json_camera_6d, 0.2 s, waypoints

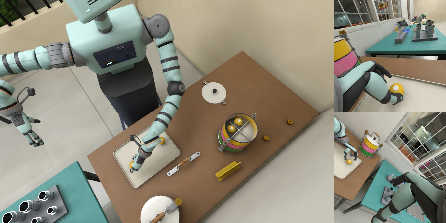R -511 83 752, 6 42 90, 36 83 -41, 81, tips 13 -10 103, 18 89 104, 3 90 105. L -174 265 948, -44 31 84, 15 -90 41, 30, tips 12 -10 104, 13 -69 105, 5 -36 62. Base. Camera 1020, -6 -42 -90
{"right": {"position": [-0.511, 0.083, 0.752], "rotation": [0.930, -0.352, 0.108, 0.364, 0.834, -0.415], "gripper": 0.081, "thumb": [0.013, -0.010, 0.103], "index": [0.018, 0.089, 0.104], "middle": [0.003, 0.090, 0.105]}, "left": {"position": [-0.174, 0.265, 0.948], "rotation": [-0.883, -0.310, -0.352, 0.150, -0.898, 0.413], "gripper": 0.030, "thumb": [0.012, -0.010, 0.104], "index": [0.013, -0.069, 0.105], "middle": [0.005, -0.036, 0.062]}, "base": [0.000, 0.000, 0.000]}

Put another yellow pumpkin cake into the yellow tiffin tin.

{"right": {"position": [-0.511, 0.083, 0.752], "rotation": [0.930, -0.352, 0.107, 0.364, 0.834, -0.415], "gripper": 0.081, "thumb": [0.013, -0.010, 0.103], "index": [0.018, 0.089, 0.104], "middle": [0.003, 0.090, 0.105]}, "left": {"position": [-0.172, 0.271, 0.962], "rotation": [-0.883, -0.309, -0.352, 0.150, -0.898, 0.413], "gripper": 0.024, "thumb": [0.013, -0.015, 0.104], "index": [0.013, -0.064, 0.105], "middle": [0.005, -0.036, 0.062]}, "base": [0.000, 0.000, 0.000]}
